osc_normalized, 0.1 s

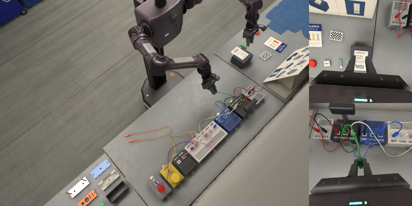R 581 -28 141, 52 7 -85, 15 -99 1, 15. L 515 411 213, 25 0 -97, 0 -100 0, 29. Base. Camera 943 -727 1438, -40 24 -88, 67 74 -10

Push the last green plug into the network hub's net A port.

[0.134, -0.053, 0.036, 0.024, -0.145, -0.030, 1.00, 0.000, 0.000, 0.000, 0.000, 0.000, 0.000, 0.47, 0.000, 0.000, 0.000]
